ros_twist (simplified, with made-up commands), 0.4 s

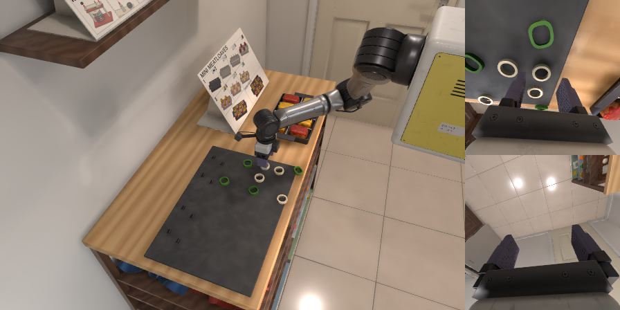R 598 5 520, 0 0 -100, 0 100 0, 94. L 42 528 56, 1 0 -100, 100 9 1, 56. Base. Camera -783 178 992, 60 36 -72, 47 -88 -5

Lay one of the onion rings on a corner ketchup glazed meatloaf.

right_twist: {linear: {x: 0.000, y: 0.000, z: 0.000}, angular: {x: 0.00, y: 0.00, z: 0.00}}
right_gripper: {position: 0.094}
left_twist: {linear: {x: 0.000, y: -0.001, z: -0.016}, angular: {x: 0.00, y: 0.00, z: 0.00}}
left_gripper: {position: 0.056}
cmd_vel: {linear: {x: 0.000, y: 0.000}, angular: {z: 0.000}}
